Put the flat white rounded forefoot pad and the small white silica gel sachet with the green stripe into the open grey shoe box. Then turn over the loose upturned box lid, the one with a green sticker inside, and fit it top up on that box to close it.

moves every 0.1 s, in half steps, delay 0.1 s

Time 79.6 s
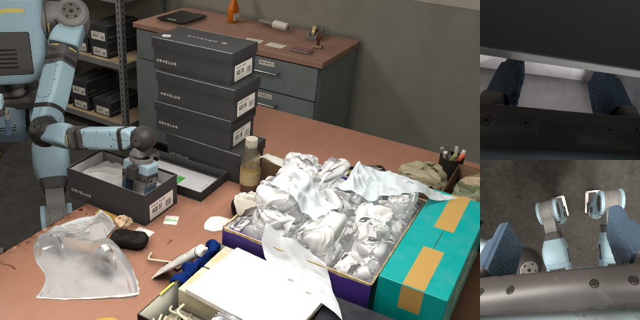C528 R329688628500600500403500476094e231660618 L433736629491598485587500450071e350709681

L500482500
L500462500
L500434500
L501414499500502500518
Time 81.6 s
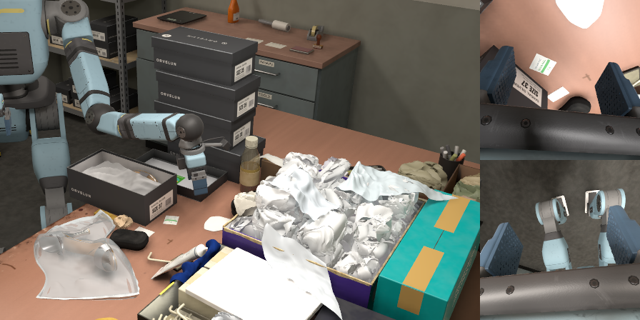C528 R329688628500600500403500476094e231660618 L482716614515599499522496403089e400693677

L547546483503530489500
L531574490503526489500
L516584493502518493500
L504578496500510497500
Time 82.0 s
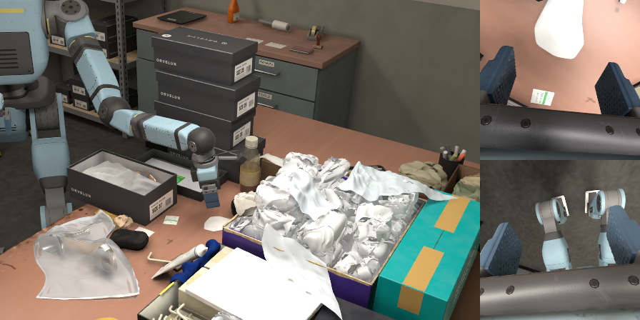C528 R329688628500600500403500476094e231660618 L492726611522597500499500400089e409689679

L499558499
L497534500
L499516499499500499500
hold
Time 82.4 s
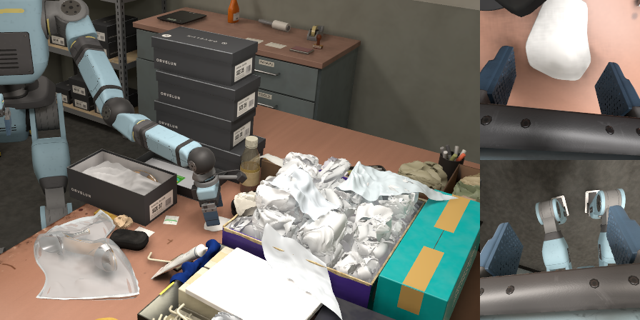C528 R329688628500600500403500476094e231660618 L493739610523597499495500400089e411690681

hold
hold
L506504500
L514512500
L523518501
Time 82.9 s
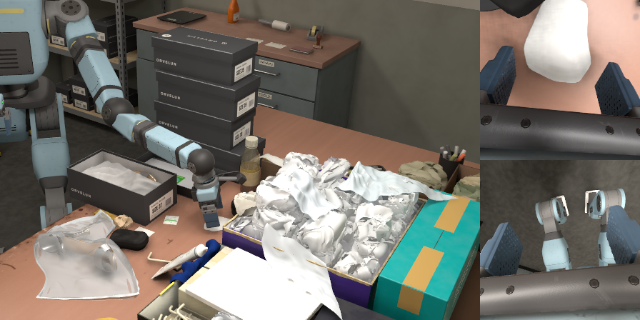C528 R329688628500600500403500476094e231660618 L493740610524597499495500400089e411690681

L523522501
L514518500
L506512500
L500510500
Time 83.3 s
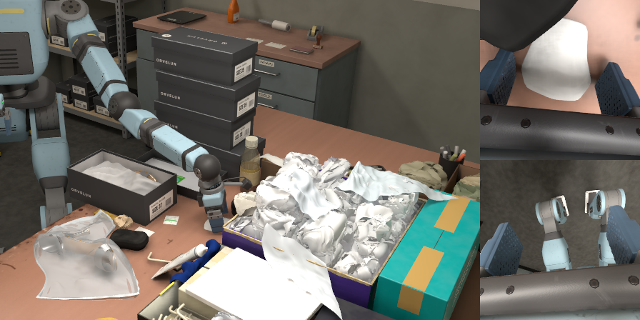C528 R329688628500600500403500476094e231660618 L497744610524597499495500400089e417684681

L500512500
hold
L500512500
hold
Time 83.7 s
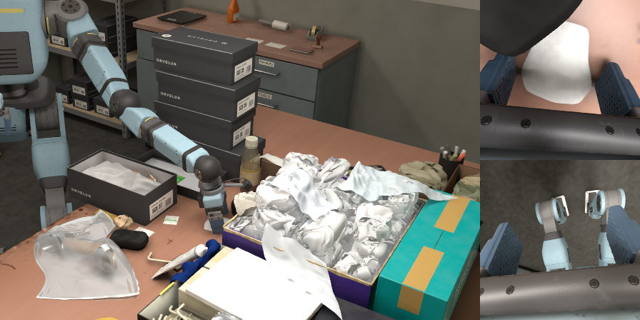C528 R329688628500600500403500476094e231660618 L498745610524597499495500400089e418683681

L500512500500500500482
hold
hold
hold
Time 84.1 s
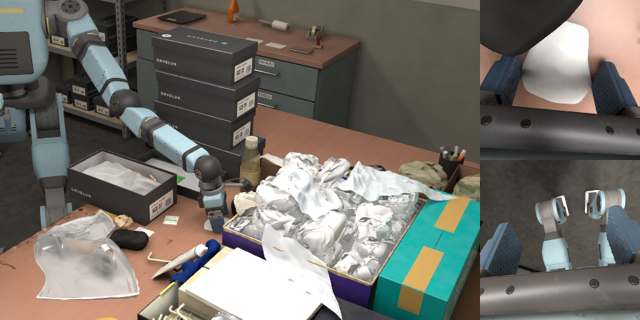C528 R329688628500600500403500476094e231660618 L498744610524597499495500400078e418683681

hold
hold
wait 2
L500506500497502500518
L500498503
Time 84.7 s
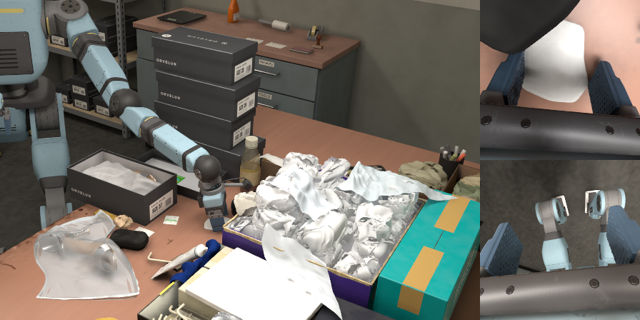C528 R329688628500600500403500476094e231660618 L497744610524597499495501400071e418683681

L498496504499500501500
L500498506498500504500
hold
L500502503
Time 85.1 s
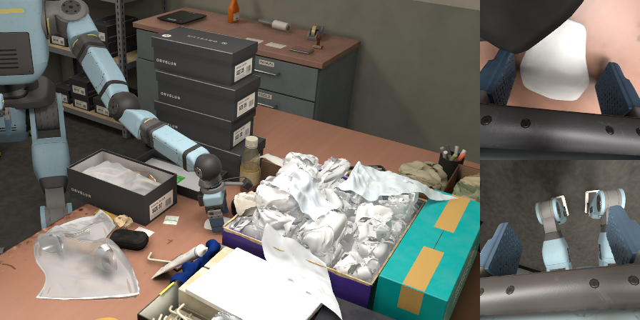C528 R329688628500600500403500476094e231660618 L497744611522597498494500400089e417685681

L500506500
L500508500
L500510500
L499512499
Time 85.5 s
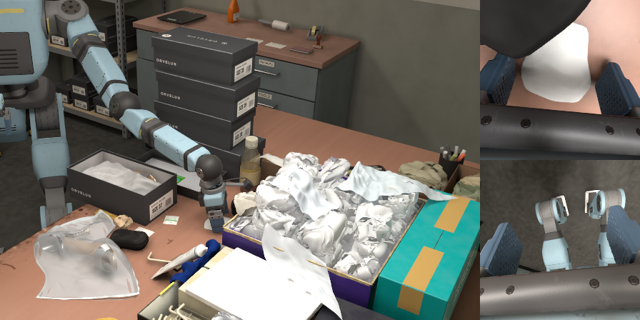C528 R329688628500600500403500476094e231660618 L497745611522598498494499400089e417685682

L499514499
hold
L500512500500500500495
hold
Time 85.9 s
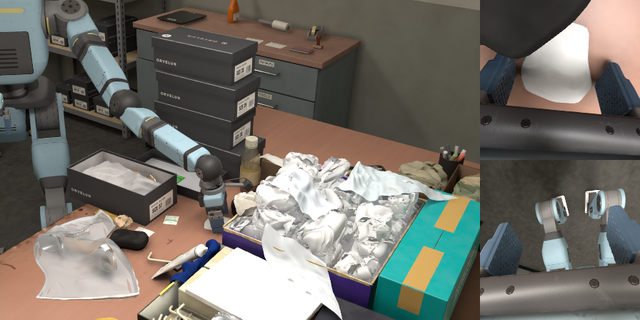C528 R329688628500600500403500476094e231660618 L497745611522598499494500400089e418684681

hold
hold
L499512499497500500495
hold
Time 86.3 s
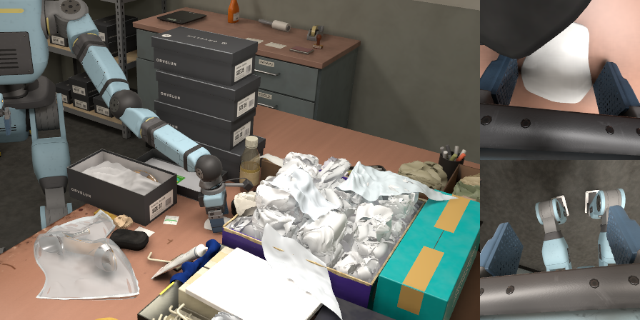C528 R329688628500600500403500476094e231660618 L497745611522598499494500400085e418684681

L499514499500500500495
L500514500
hold
hold
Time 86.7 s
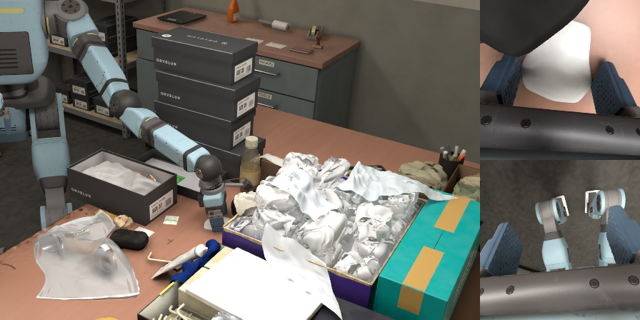C528 R329688628500600500403500476094e231660618 L497745611522598499494500400078e417684681

L500512500497500500495
hold
hold
hold
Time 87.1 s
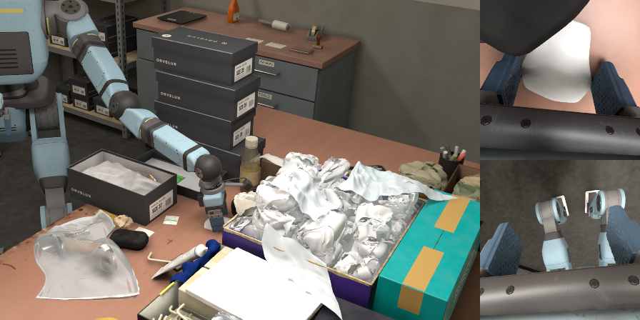C528 R329688628500600500403500476094e231660618 L497745611522597498495500400078e417685681

hold
hold
hold
hold
hold
hold
hold
hold
hold
hold
hold
hold
hold
hold
hold
L500514500
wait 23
L496504498
L492494497
L486474494499502499505
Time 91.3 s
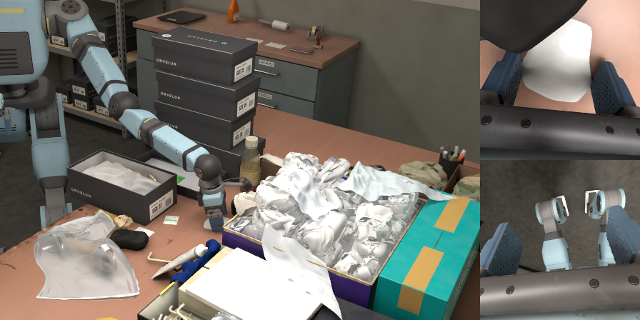C528 R329688628500600500403500476094e231660618 L497744611522598498495499400074e416685681

L480458494500502500505
L482460495
L489474497
L494490497
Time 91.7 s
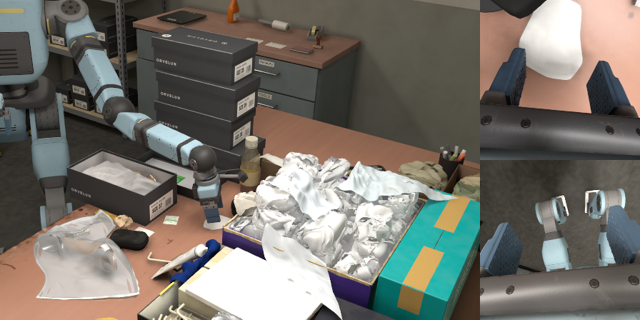C528 R329688628500600500403500476094e231660618 L493737610522597498494499400068e411689681

hold
hold
L500498500
hold
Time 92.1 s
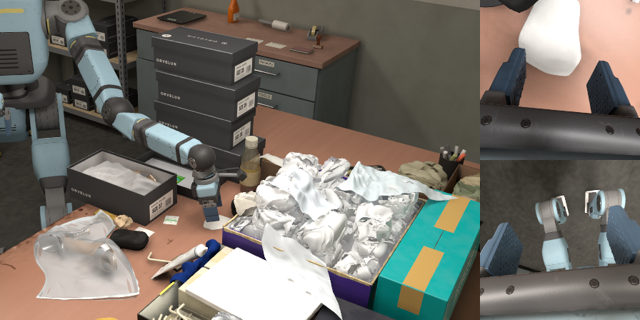C528 R329688628500600500403500476094e231660618 L492736610522598498494499400068e411690680

hold
hold
L499508501501506504522
L497516506502512511500
L497522508502518517500
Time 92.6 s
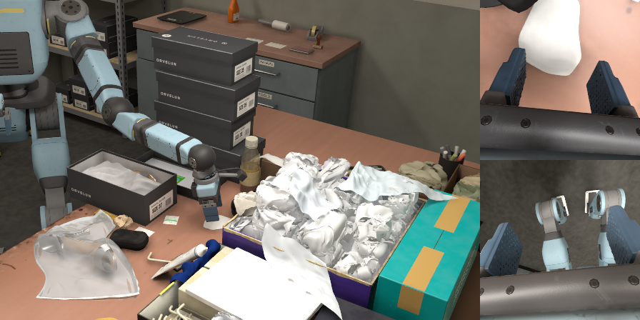C528 R329688628500600500403500476094e231660618 L492736610521598498492500400068e411689681

L495526510502524520500
L497526511504526521500
L495526510505524520500
L498522507504514513500
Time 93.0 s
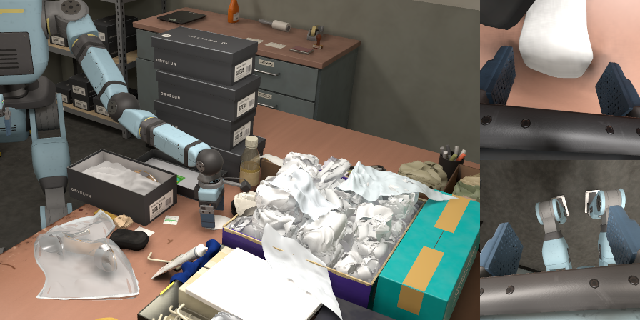C528 R329688628500600500403500476094e231660618 L491742612506600498475500403090e417685681

L497518503501506507500
L499516501
L500514500
L500514500
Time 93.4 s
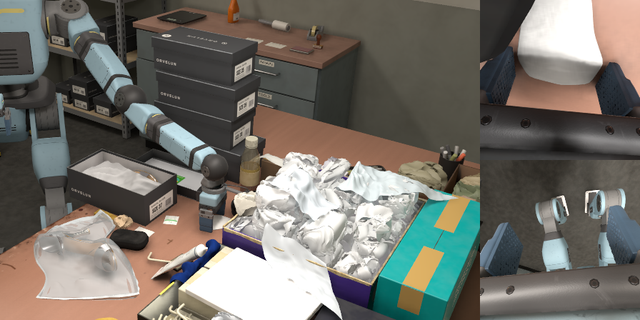C528 R329688628500600500403500476094e231660618 L491746613499600500468500405090e422679681

hold
L500512500499500501495
hold
L500512500499500501495
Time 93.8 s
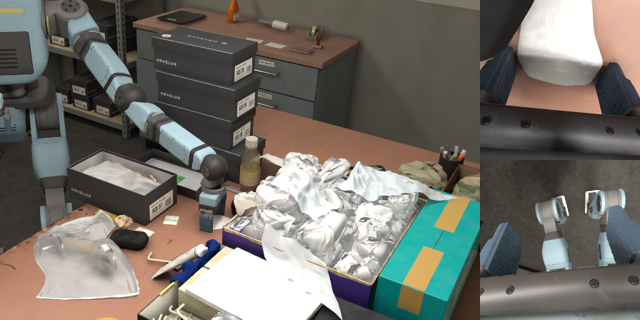C528 R329688628500600500403500476094e231660618 L491746613500600500469500405086e422678681

hold
L500512500499500501495
hold
L500512500499502501495
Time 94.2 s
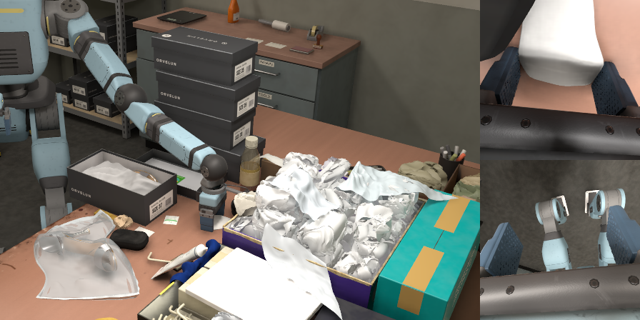C528 R329688628500600500403500476094e231660618 L491746613500600500469500405080e422679681

hold
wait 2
L500508500
L500500500
L497492497
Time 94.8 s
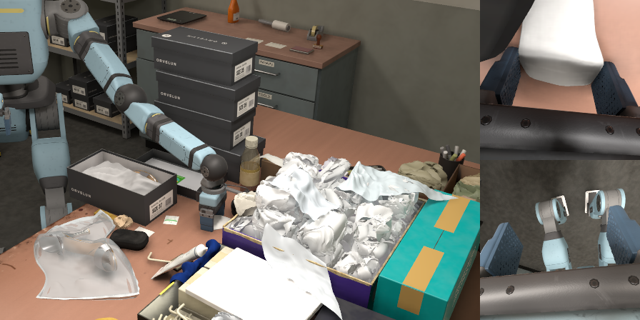C528 R329688628500600500403500476094e231660618 L491746613500600500468500405080e421679681

L493482496
L482476490
L478476485
L485474490
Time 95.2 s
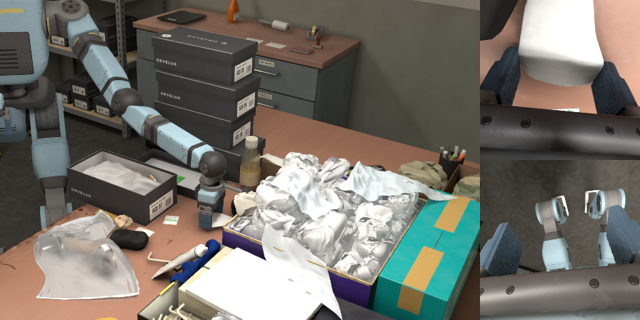C528 R329688628500600500403500476094e231660618 L489743611500600499468499405080e418682681

L494474497
L500482500
hold
hold
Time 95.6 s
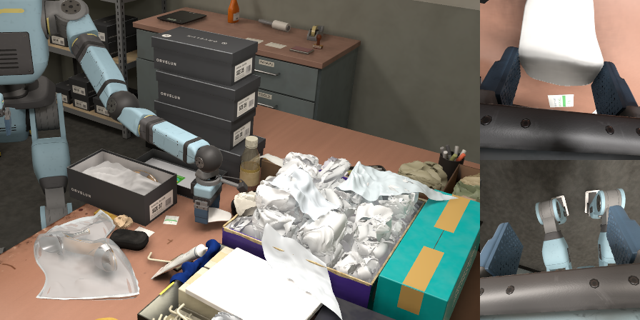C528 R329688628500600500403500476094e231660618 L487738610500600499468499405080e415684680

L500500500
hold
L500498500
L496482498
L493460498500498500500
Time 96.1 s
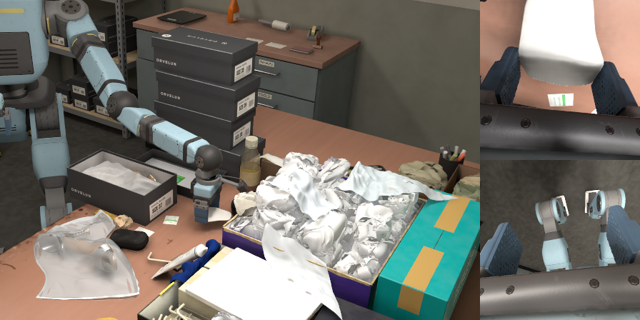C528 R329688628500600500403500476094e231660618 L487737610500600499468499405080e415684680

L489432500501496501500
L484414501500492503500
L470430506497480506500
L453460511498468510500
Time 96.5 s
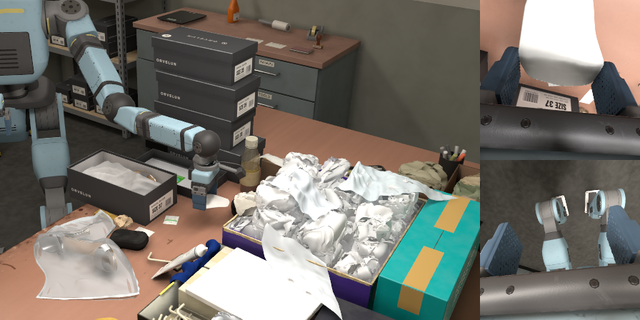C528 R329688628500600500403500476094e231660618 L485724610499600499472499404080e412685678

L447482514498464510500
L447490514498464510500e444528490
L446494513497464511500
L446494513497462511500
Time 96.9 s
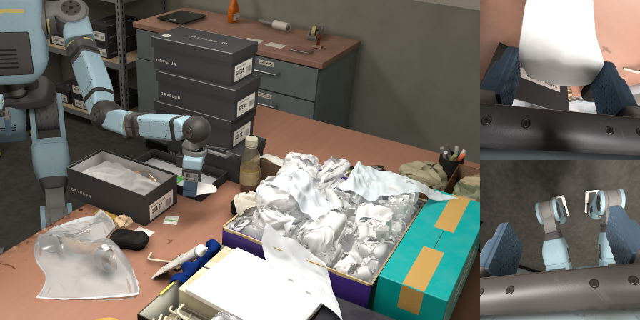C528 R329688628500600500403500476094e231660618 L474717613493600495497495400080e401692676

L447494514498462510500
L447494514498464510500
L446492513497464511500
L446492513497464511500
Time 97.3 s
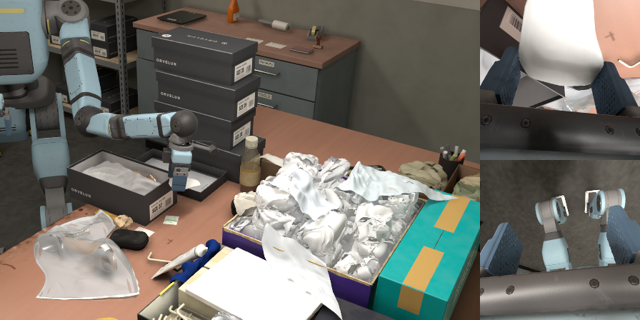C528 R329688628500600500403500476094e231660618 L462715616488599490526493404080e388697674

L446492513498464510500
L447492511498464510500
L447492511498464510500
L449492513497464508500
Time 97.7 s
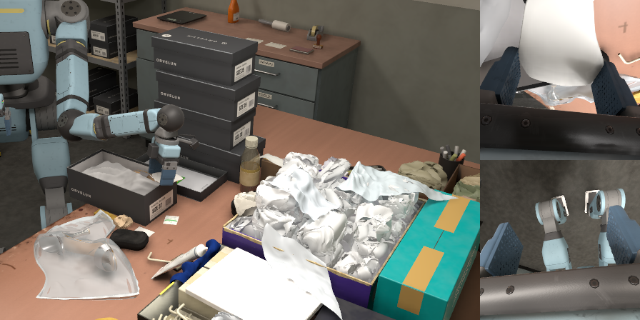C528 R329688628500600500403500476094e231660618 L451713619484597483552494415080e375699673

L449490513495464510500
L449490513497464511500
L449492513498464510500
L450498511498466510500
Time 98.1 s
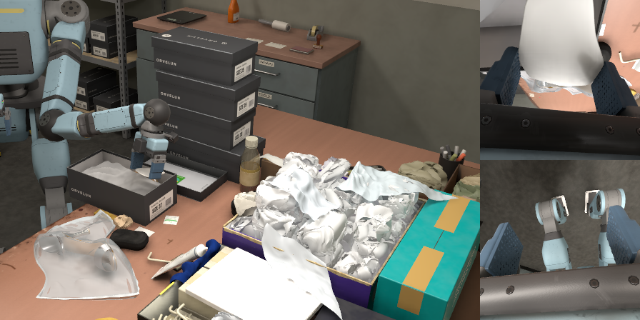C528 R329688628500600500403500476094e231660618 L439711621482595475574496433080e361699671

L462522509498474507500
L474550505498482504500
L489568502e486538532
L496574501e503546538
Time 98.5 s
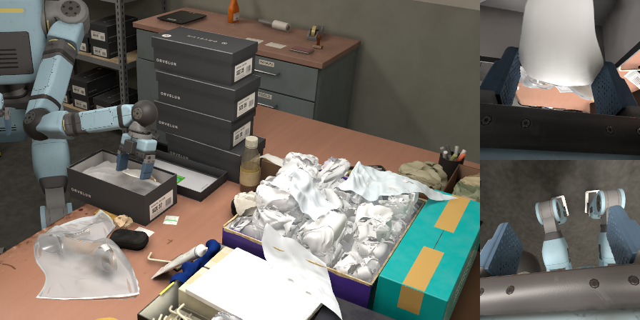C528 R329688628500600500403500476094e231660618 L431716623483594470586500449080e349700672

L501576501e502534531
R500500500 L500570500e498522521
L500556500e499516517
L500536500e504518519
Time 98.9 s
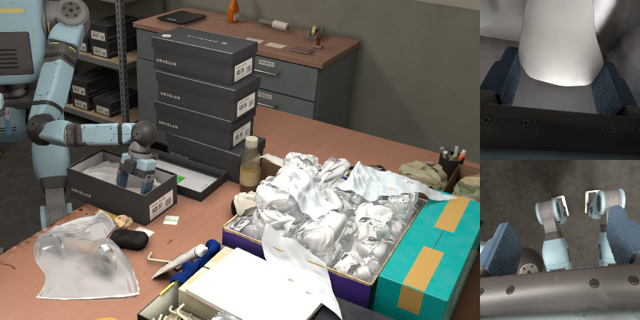C528 R329688628500600500403500476094e231660618 L430732624483594470586500450080e349707679

L500516500e505514514
L500504500
L500500500
hold
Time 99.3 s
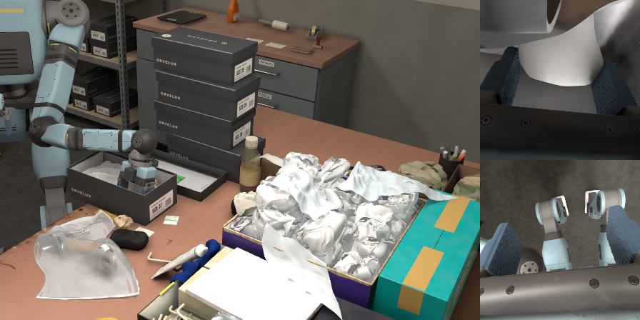C528 R329688628500600500403500476094e231660618 L430737624483594470586500450080e350710682

hold
L500500500500500500510
L500500500500500500509
hold
hold
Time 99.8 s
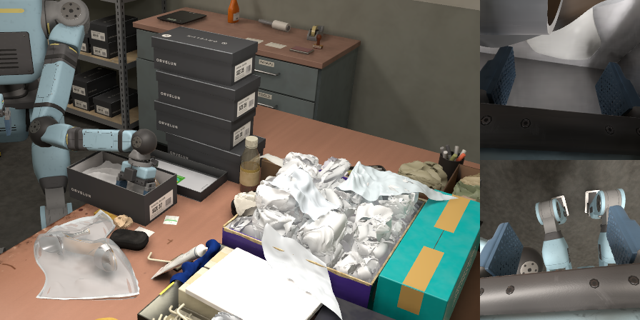C528 R329688628500600500403500476094e231660618 L430737624483594470586500450090e350710682

L500492500
L500474500
L500448500
L500418500
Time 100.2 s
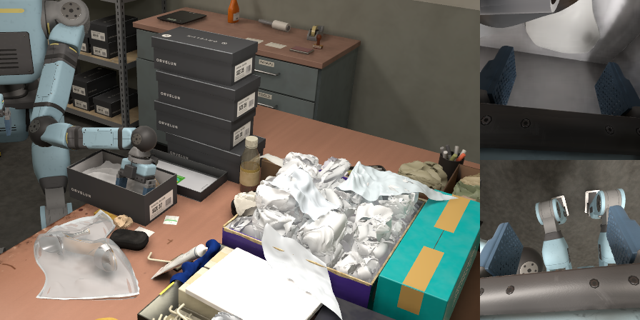C528 R329688628500600500403500476094e231660618 L430733624483594470586500450089e350709681

L504406499499504501495
L514416495500512503500
L526444489500522503500
L534478484498532504495e543464467
